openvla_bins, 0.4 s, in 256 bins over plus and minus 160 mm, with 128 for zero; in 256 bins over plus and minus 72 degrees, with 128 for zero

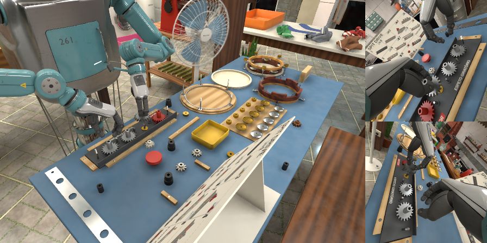R -238 36 706, -1 80 60, 96 -15 22, 21, tips 15 29 124, 24 65 125, 6 65 125. L -153 -37 827, -1 80 60, -42 -55 72, 9, tips 15 -35 124, 24 -59 125, 7 -59 125. Base. Camera 560, 1 -80 -60

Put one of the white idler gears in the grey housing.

175 133 118 128 140 137 55 128 128 128 128 128 128 128 128 128 131 140 134 128 128 128 0 128 128 128 128 128 128 128 128 128 128 128 128
